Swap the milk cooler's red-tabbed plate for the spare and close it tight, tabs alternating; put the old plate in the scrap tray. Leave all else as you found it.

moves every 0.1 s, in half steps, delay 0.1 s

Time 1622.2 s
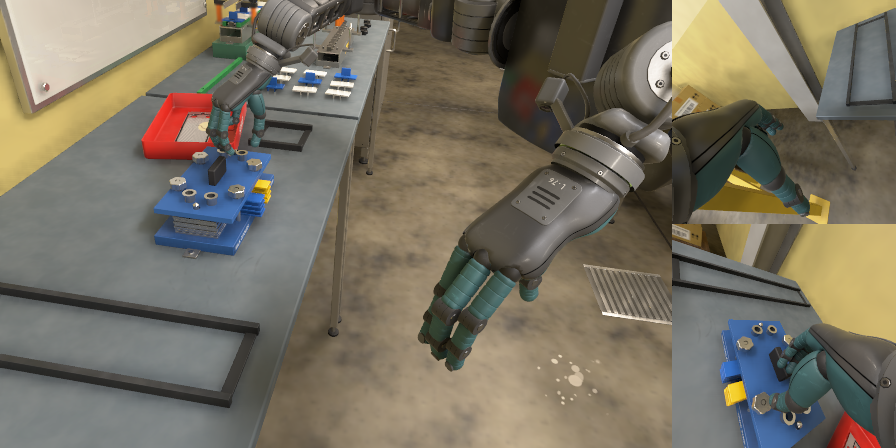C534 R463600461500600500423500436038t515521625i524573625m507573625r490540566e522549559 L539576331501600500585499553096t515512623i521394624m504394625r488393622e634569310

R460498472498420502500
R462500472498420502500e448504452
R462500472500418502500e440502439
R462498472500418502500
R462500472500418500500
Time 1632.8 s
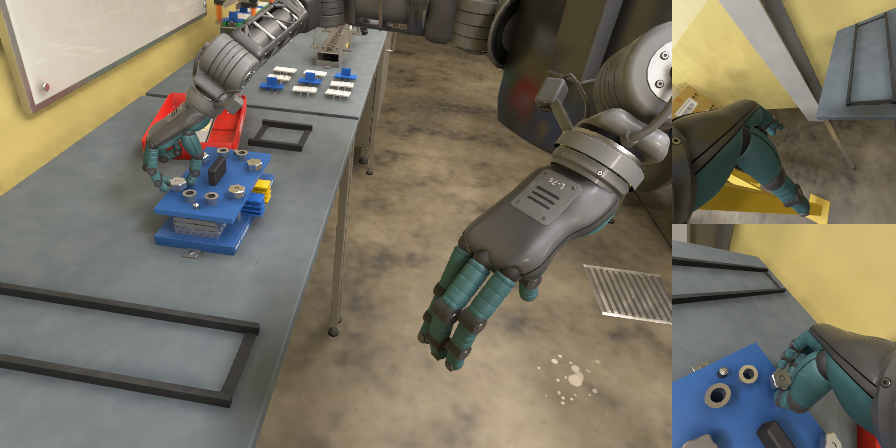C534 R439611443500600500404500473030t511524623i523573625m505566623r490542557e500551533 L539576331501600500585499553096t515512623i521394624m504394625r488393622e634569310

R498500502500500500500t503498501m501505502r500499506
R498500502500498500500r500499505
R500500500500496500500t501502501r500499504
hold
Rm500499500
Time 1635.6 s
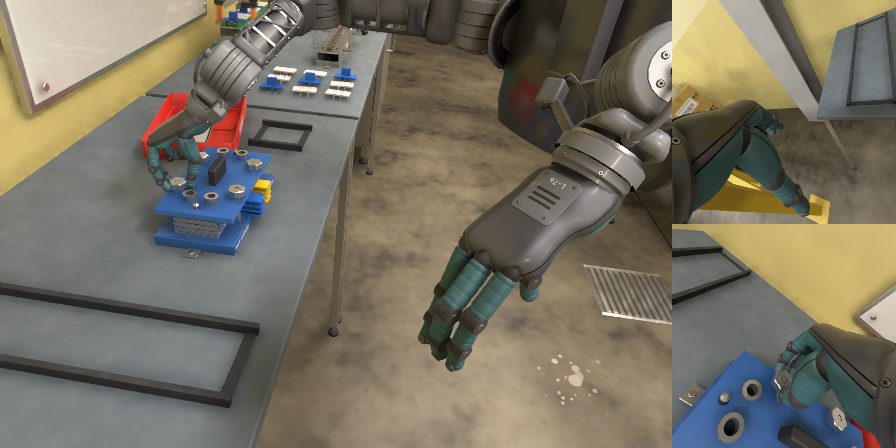C534 R439611443500600500401500516017t507530623i526562625m503563625r490543556e496550526 L539576331501600500585499553096t515512623i521394624m504394625r488393622e633569310

R498498500500562500500t517540481i495480492
R498498496500546500500m502484492e487498459
R497496494500522500500t518539481i495477491m502488494
R495496491
Rt519538481i495477490
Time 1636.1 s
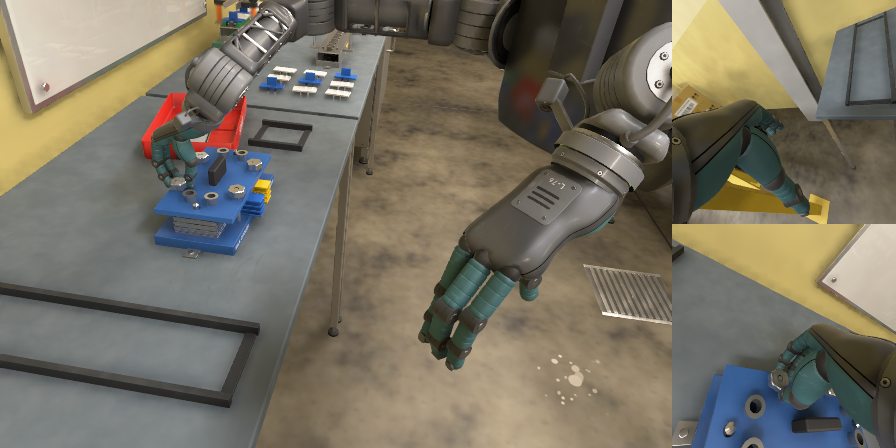C534 R439611445500600500415500553012t507533623i525563625m506557622r490543556e493550516 L539576332501600500585499552096t515512623i521394624m504394625r488393622e633569310

hold
hold
R495496489498482500500t520534484i499480493m500492497
R495496489498468500500t520531486i501481493m500495497
R494498487496460502500t508525490i501485495m500496498r500501499
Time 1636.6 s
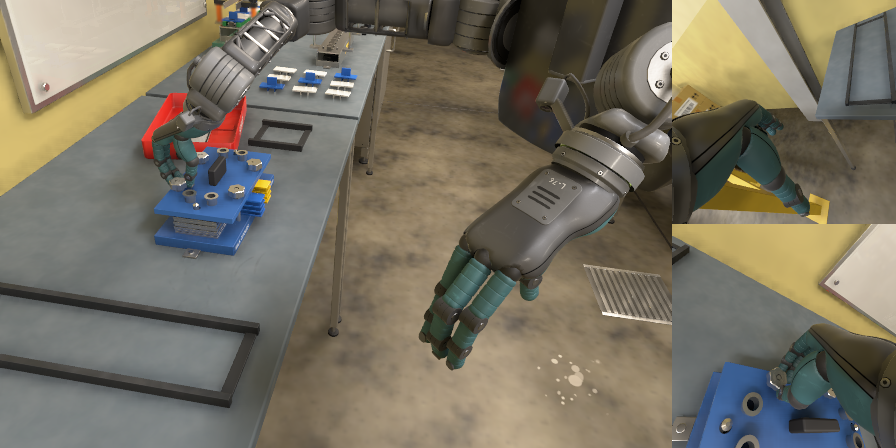C534 R439611445501600501411500546011t511532623i521564626m506554622r490543556e493550517 L539577332501600500585499552096t515512623i521394624m504394625r488393622e633569310

R494498485496462502500t504516495i500490497m500501500
R494498485496472500500t500506498i498496499r499500500
Rt500499500i499500500m500503501r500499501
Rt500497500i499502500m500505502
Rt500495500i499504500m500507502
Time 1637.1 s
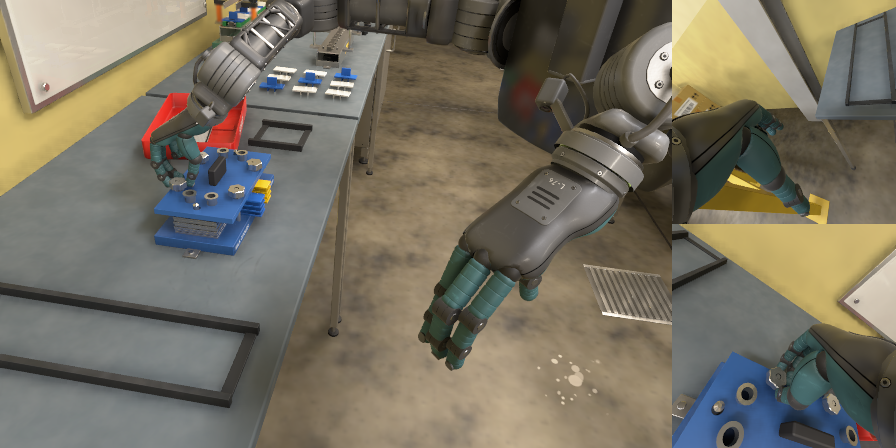C534 R439611445501600501404500527014t510531623i522567626m505552620r490543556e495551523 L539577332501600500585499553096t515512623i521394624m504394625r488393622e633569310

Rt503487500i500511499m501521504r500499504
Rt505487500i501508499m501523503r500498506
Rt505490501i502503500m501521502r500498507
R500500500500490500500t502501501i501496500m500504501r500499505
R500500502500454500500t500505501m500495501r500500504
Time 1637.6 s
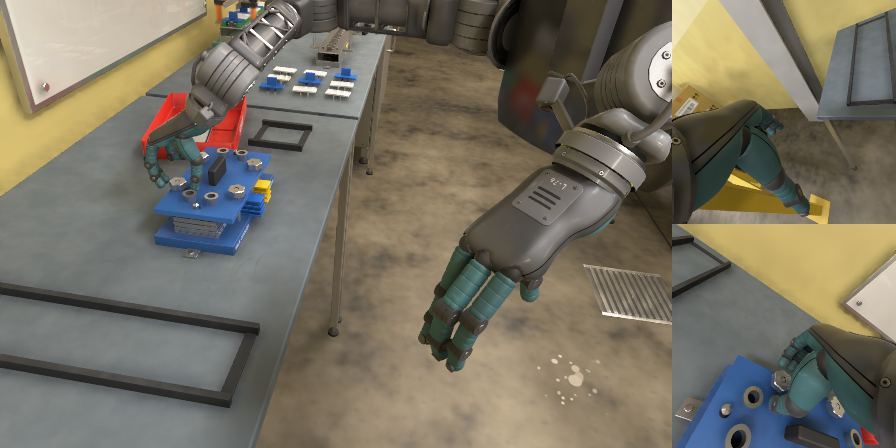C534 R439611443500600500403500526046t515516624i523575625m506579625r490540563e495551522 L539576331501600500585499553096t515512623i521394624m504394625r488393622e634569310

R500500500498416500500t500506500i500497500e528494563
R502500502498400500500
R502500502498402500500i500499500e526492553
R500500500498410500500t500504500i500495500m500495500
R498498498498418500500i500499500m500495500
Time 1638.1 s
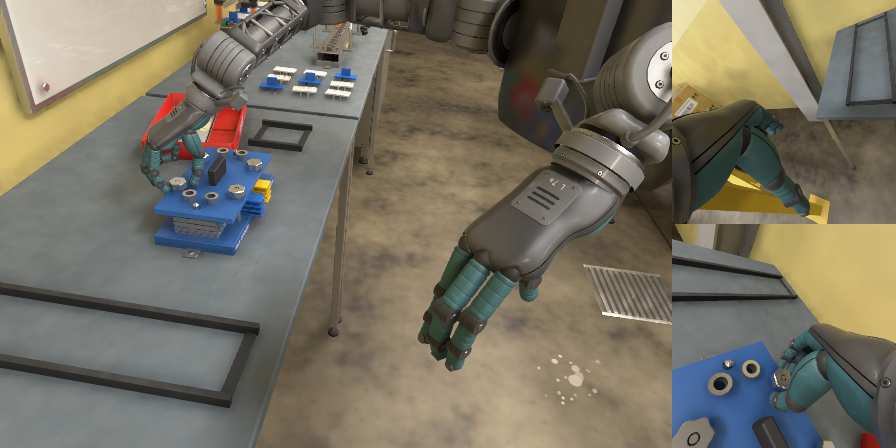C534 R439611444500600501412501453035t515522624i523572626m506572625r490540566e501549535 L539576331501600500585499552096t515512623i521394624m504394625r488393622e634569310

R502498496496424500500t500504500m500494500
R505498493496442500500t500504500m500494500
Rt500504500m500494500
Rt500499500i500499500m500499500
Rt501508498i500495499m500496498r500500499
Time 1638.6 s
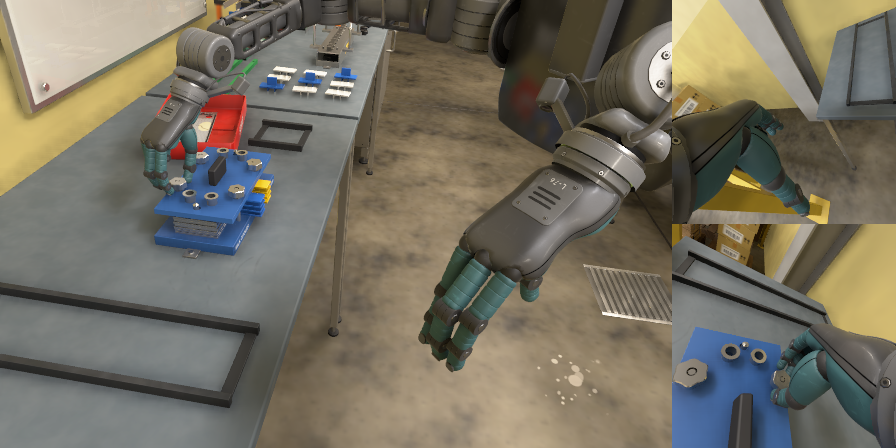C534 R438611443500600500443500418027t515526625i523571626m506565626r490541566e502550537 L539576331501600500585499553096t515512623i521394624m504394625r488393622e634569310

Rt501518495i499491498m500492496r500500497
Rt501516495
R500500500500498500500t500508498i500498499m500496498
Rt500501500i500501500m500499500r500500501
R502494500500496500500t500498500i500503500m500501500r500500502
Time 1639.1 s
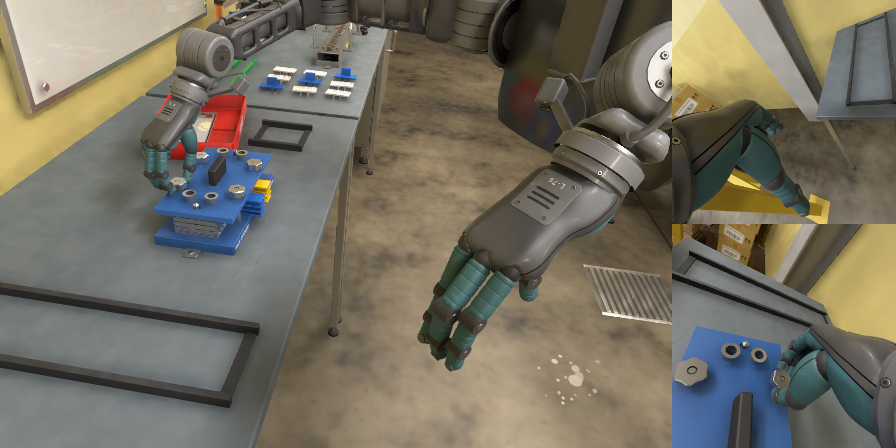C534 R439611443500600500443500418023t516528624i523567625m506565625r490541563e502550537 L539576331501600500585499553096t515512623i521394624m504394625r488393622e634569310

R504474500500490500500t500496500i500504500m500503500
R508454497500480500500t500494500i500506500m500505500
R518450496500456500500t500495500i500502500
R528458497500436500500i500501501m500505500r500500501e495490493 Le498500500
R536472496500426500500
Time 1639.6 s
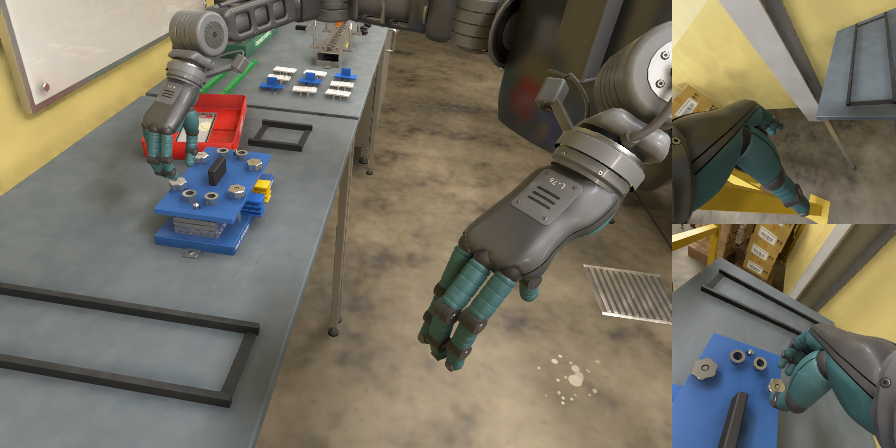C534 R441602443500600500464500407035t516522624i523572625m506570626r490541565e503549538 L539576331501600500585499552096t515512623i521394624m504394625r488393622e634569310

R539484493500424500500
R541496493500424498500
R541498493498424498500
R540500495498424500500e480504464
R540502495500424500500e479498458
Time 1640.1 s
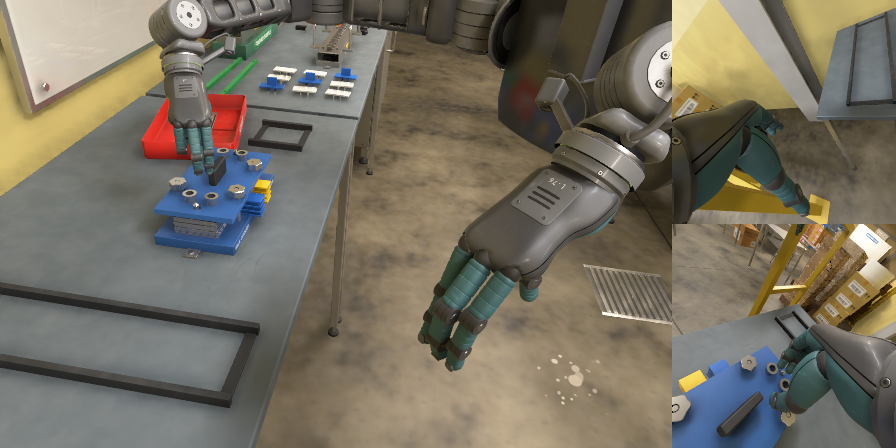C534 R452599441500600500532500405036t515521624i523572626m506573626r490541566e499550532 L539576331501600500585499553096t515512623i521394624m504394625r488393622e634569310

R540504495500424500500
R539508493500424500500
R539520493500426500500
R536530496500430500500
R522532497500448500500e490508465
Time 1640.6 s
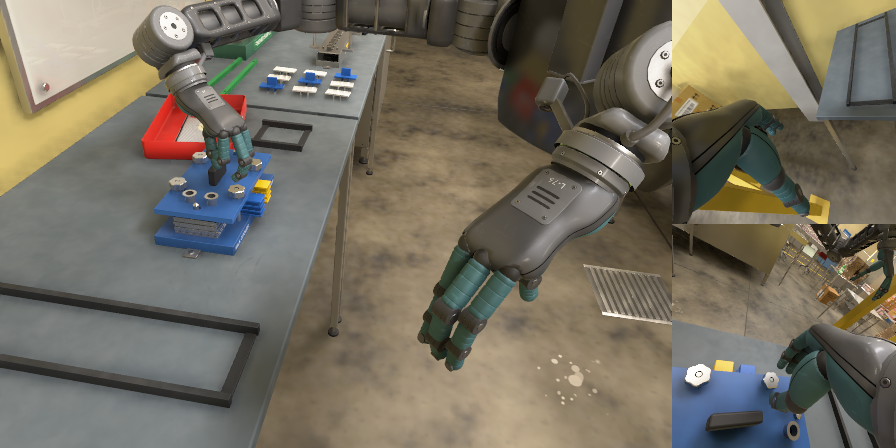C534 R463602440500600500585500448036t515521624i523572626m506573626r490541566e494551521 L539576331501600500585499553096t515512623i521394624m504394625r488393622e633569310

R510526499500468500500e493502475
R502514500500486500500
hold
hold
hold
R498510496
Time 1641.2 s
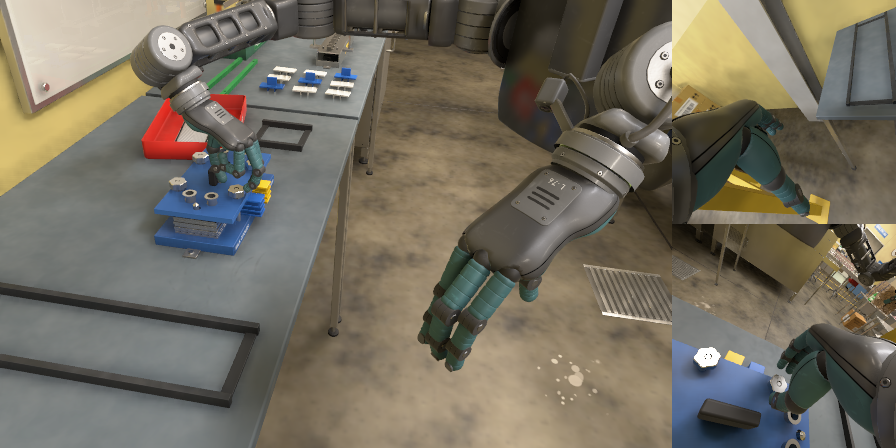C534 R465607440500600500594500467036t515521624i523572626m506573626r490541566e493552515 L539576331501600500585499552096t515512623i521394624m504394625r488393622e634569310

R497520492502498502500
R499524494
R500518498500500500500
R500510500
R500504500
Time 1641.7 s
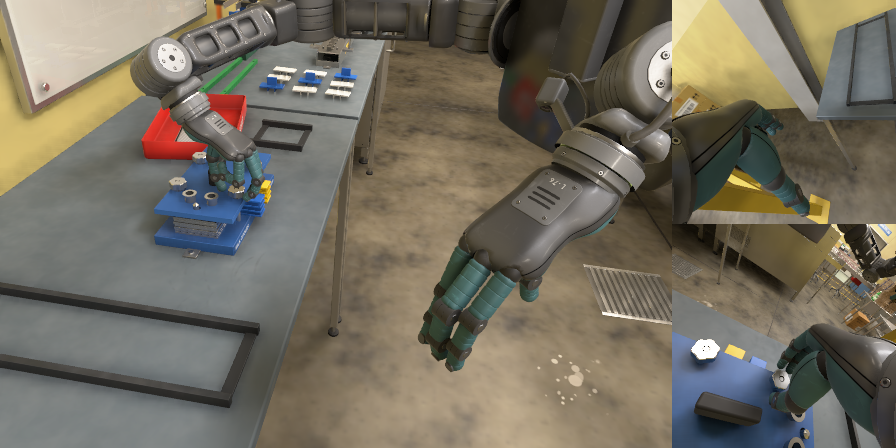C534 R465611439500600501595500468036t515521624i523572626m506573626r490541566e492554513 L539576331501600500585499553096t515512623i521394624m504394625r488393622e634569310

hold
Rt500505501i500494500m500494500
hold
Rt500505500i500494499m500494499
Rt500506499i500498499m500494499
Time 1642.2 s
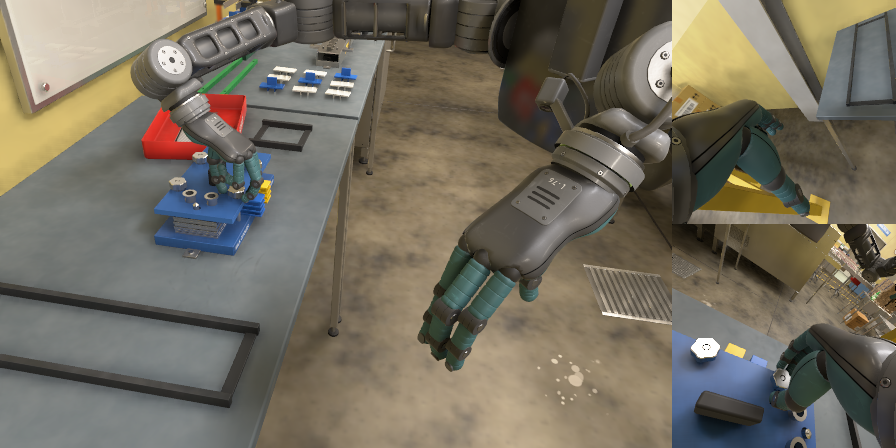C534 R465611439500600500595500467030t515524625i523569626m506569626r490541566e492554513 L539576331501600500585499553096t515512623i521394624m504394625r488393622e634569310

Rt499506500m500494500
Rm500498500
Rt500509498i500495499m500497498r500500499
Rt501518494i499490498m499492496r500500497
R500502500500508500500t503526490i498485496m499487494
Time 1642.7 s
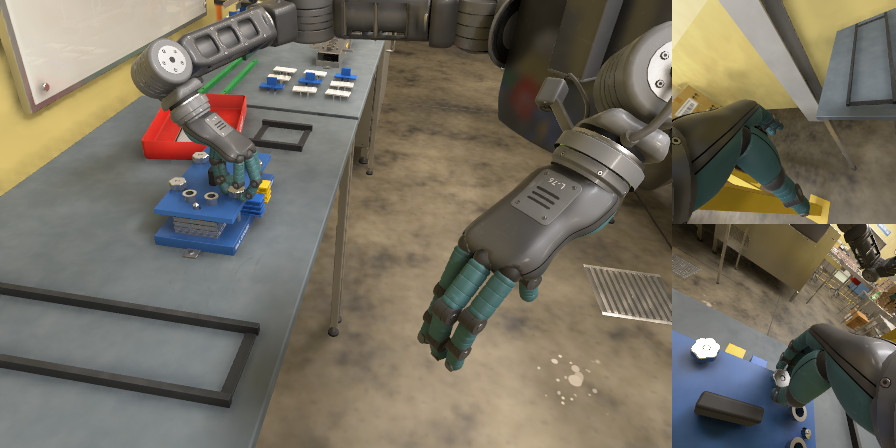C534 R465611439500600500595500467023t515528625i524567625m506566625r490541565e492554513 L539576331501600500585499553096t515512623i521394624m504394625r488393622e634569310

R500500500500542500500i498486496r500500497
R500500500500580500500t503525491i498485496m500486495r500500497e523494574
R500500500500598500500
R500500500500602500500r500500497
R500500500500602500500
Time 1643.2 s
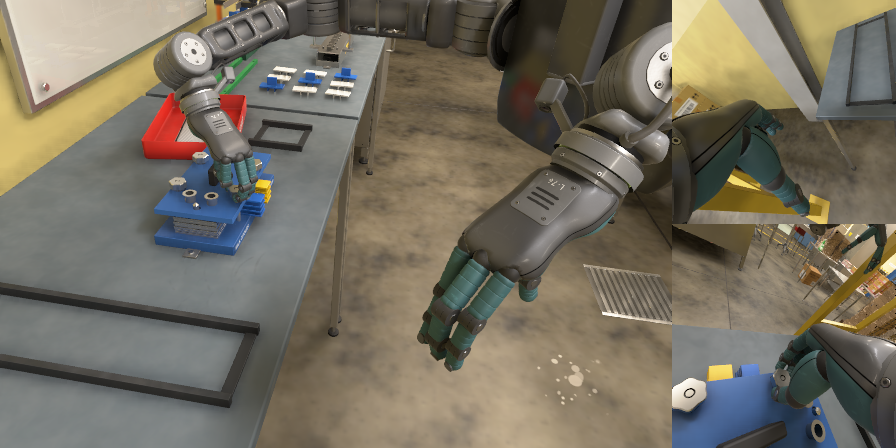C534 R464611439500600501562501421021t516529624i524566625m506564625r490541561e496554525 L539576331500600500585500552096t515512623i521394624m504394625r488393622e633570310

R502500500500602500500t502526490r500501497e541486572
R502500500500592500500
R502502498498582500500
R500502498500576498500t504527490r500501498
R502502498500574498500
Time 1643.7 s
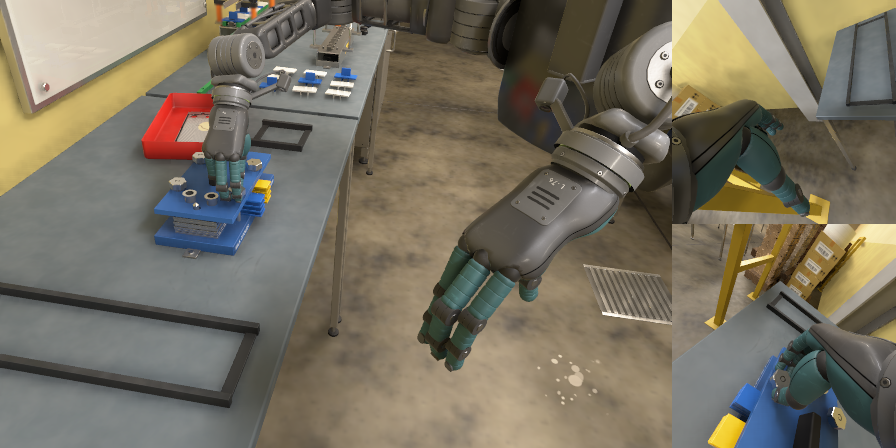C534 R465611439500600500482500402021t514528624i524565625m506564625r490542557e506551542 L539576331501600500585499552096t515512623i521394624m504394625r488393622e634569310

R502502498500574500500
R502502498502576500500
R498504500502582498500t508528490i498489496r500501500
R494504503502590498500t513528490i498491497m497486494
R493506505504600498500t516528490m496485493
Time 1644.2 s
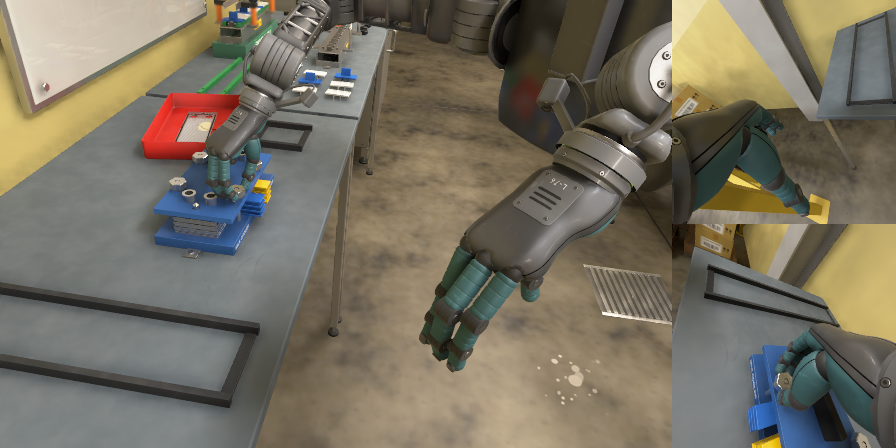C534 R466611438500600499424499435020t506528624i524561624m510566626r490543556e507551543 L539576331501600500585499553096t515512623i521394624m504394625r488393622e634569310

R489508509506606497500e458504435
R493510507506608497500e452504419
R497506504504608498500t499525491m499484493e455506409
R498504504504606498500 Le498504500
R498504504504606498500t494524491i499491497m500486494e467510407
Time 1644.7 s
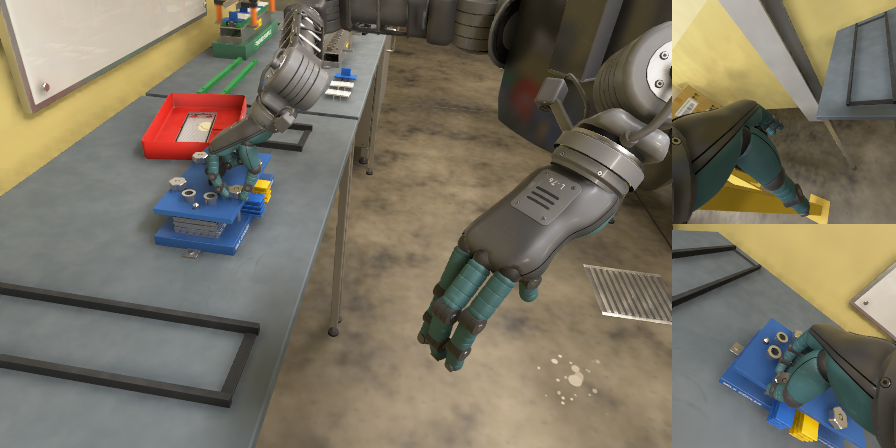C534 R464611438500600498403500523017t524531624i523562625m505564625r490543556e497552527 L539576331501600500585499553096t515512623i521394624m504394625r488393622e634569310

R501504506506604499500t495522492i499493497m500487494e473498407
R505502509506594497500t494522491i499494498m500484493e480474420 Le500494500
R507502511504560498500i499497499e488472453
R511502511t493518493i500496499m499480491e498486482
Ri500498500e500498498
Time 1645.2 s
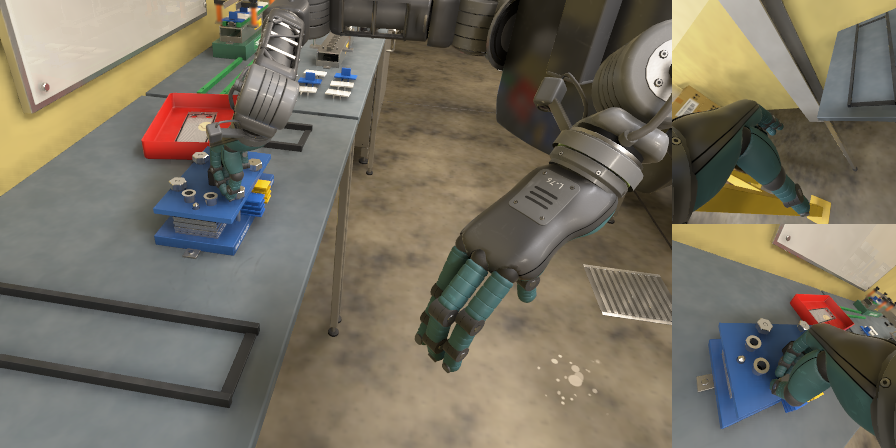C534 R463611437498600498442500582009t522536622i522556623m506566625r490543556e491550507 L538576331500600500585500553096t515512623i521394624m504394625r488393622e633569310

Rt496520492i499495498m499484494
Rt497514495i499497499m500489497
Rt499504499i500499500m500497499
Rt500498500i500502500m500501499
Rt500497500i500504500m499503499
Rt498494500i500505500m500505500
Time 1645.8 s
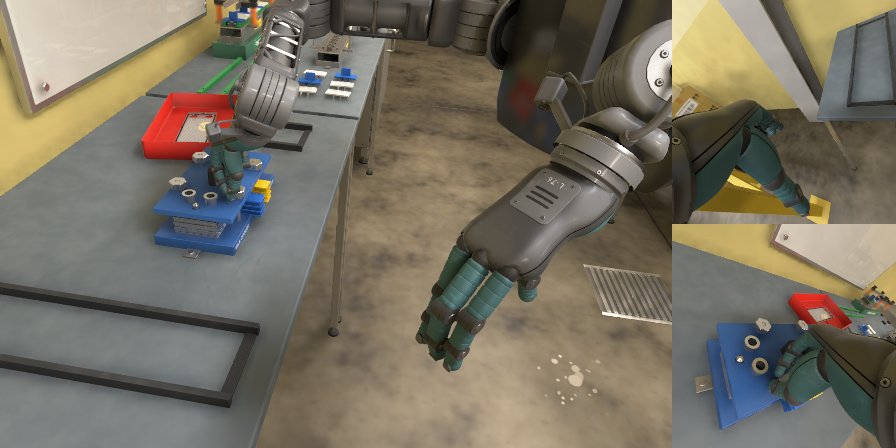C534 R463611438499600499442500582013t523535623i523557624m506567626r490543556e491550507 L538576331500600500585500552096t515512623i521394624m504394625r488393622e633569310

Rt492486501i500514501m500510500r500498504
Rt489484501i500516501m501506500r500497506
Rt489485500i500515501m500504500r500498507
Rt496495500i500505500m500502500r500499506
Rt500501500i500501500r500500504
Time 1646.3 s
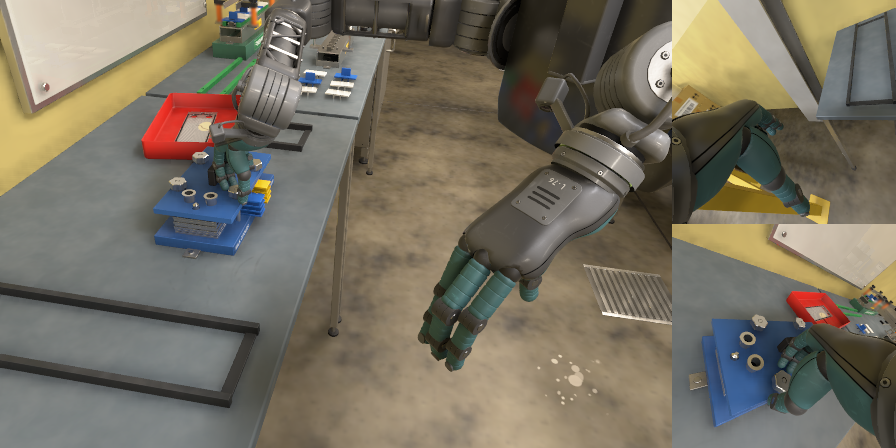C534 R465611439500600500443500582043t515517624i523576625m506574625r490541561e491550507 L539576331501600500585499552096t515512623i521394624m504394625r488393622e633569310

R500500500i500499501
R500492500m501501501r500500501
R500484500i500499501r500500501e500484500 Le502500500
R502478500i500499500m500499500e500474500
R502478500500490500500i500499499e502466504 Le500502500
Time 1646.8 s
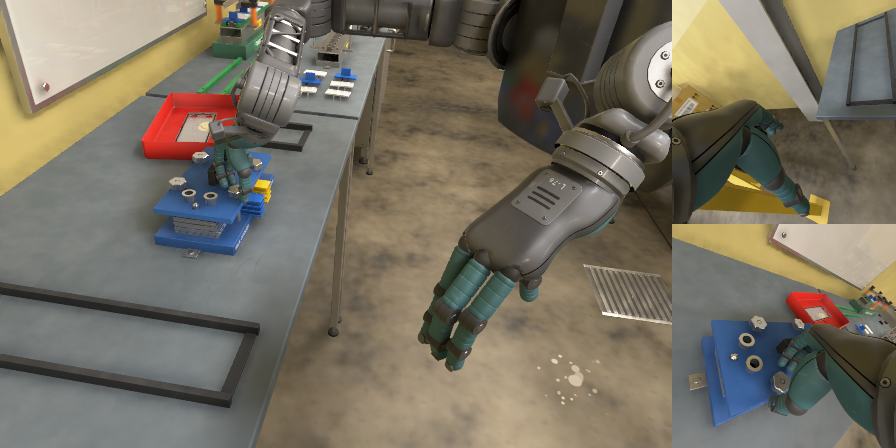C534 R465610439500600500443500582044t515518624i523577626m507577626r490540566e491549507 L539576331501600500585499553096t515512623i521394624m504394625r488393622e633569310

R502488500500454500500t501507499i500496499m499496499r500500499e508462531
R500498502500416500500t500501500i500499500m500499500r500499500e516472565
R500498504498398498500t501508499i500496500m500496499r500500499
R502502502498394498500t500499500i500501500m501500500r500500501
R502500500498394500500t500508499i500496499m500496499r500500499
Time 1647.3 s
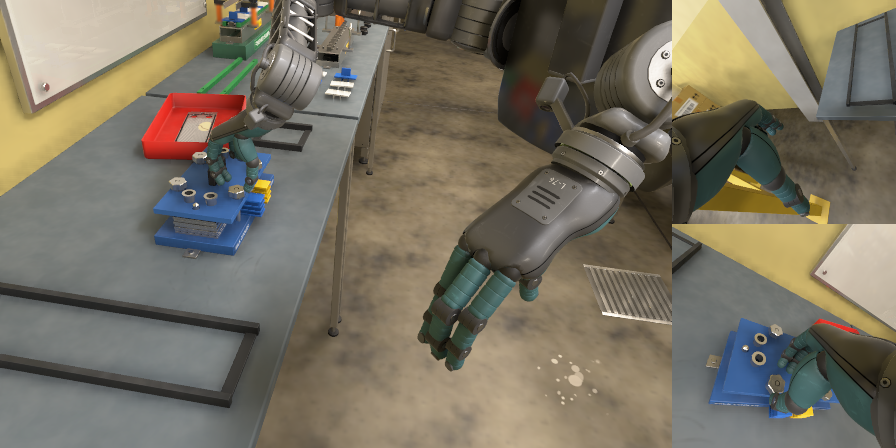C534 R465607439500600500410500543037t515521624i523574625m506574625r490540566e494542518 L539576331501600500585499552096t515512623i521394624m504394625r488393622e633569310

R500500498498394500500t499497501i501500500m500500501r500500501
R500500498498396500500
R500500500496400500500i500501501
R500498500496410498500m500501500
R498498500498418498500e524502533
